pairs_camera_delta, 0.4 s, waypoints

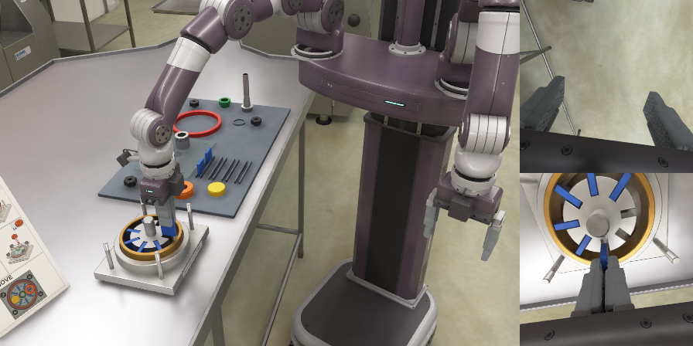R -200 98 1114, 3 83 56, 29 -55 79, 7. L 357 121 932, 3 82 57, 80 32 -51, 94. Base. Camera 1630, -3 -83 -56

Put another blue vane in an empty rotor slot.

R: position x=-1 y=+7 z=+6 rotation rx=+0.0 ry=-0.1 rz=-0.1 grip=-7 | L: position x=+0 y=+0 z=+0
